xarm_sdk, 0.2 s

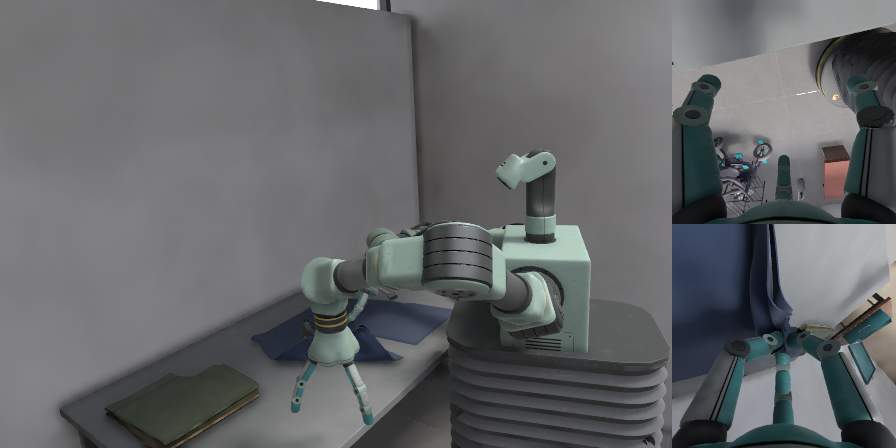R 521 -18 911, 33 54 -77, 20 76 62, 2, tips 0 -8 146, 6 6 145, -10 4 145. L 384 402 952, 0 0 -100, 0 -100 0, 142, tips 0 82 147, 71 -41 147, -71 -41 147. Base. Camera 53 1156 1492, 37 -90 -24, -93 -36 -8
right.set_servo_cartesian([521.1, -17.9, 910.8, 141.2, 8.5, 158.8])
right.set_gripper_position(10)
right.move_thumb(0.0, -7.7, 145.8)
right.move_index(5.6, 6.4, 145.4)
right.move_middle(-9.7, 3.8, 145.0)
left.set_servo_cartesian([384.0, 401.7, 951.5, 179.9, 0.1, 0.0])
left.set_gripper_position(850)
left.move_thumb(0.0, 82.0, 146.6)
left.move_index(71.1, -41.0, 146.5)
left.move_middle(-71.1, -41.0, 146.5)
base.move(0.0, 0.0, 0.0)

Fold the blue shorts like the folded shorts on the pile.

right.set_servo_cartesian([526.3, -52.9, 914.5, 134.9, 10.2, 157.8])
right.set_gripper_position(251)
right.move_thumb(0.0, 23.5, 121.8)
right.move_index(-28.8, -16.9, 108.5)
right.move_middle(26.7, -14.9, 109.5)
base.move(-0.1, -0.1, 0.0)
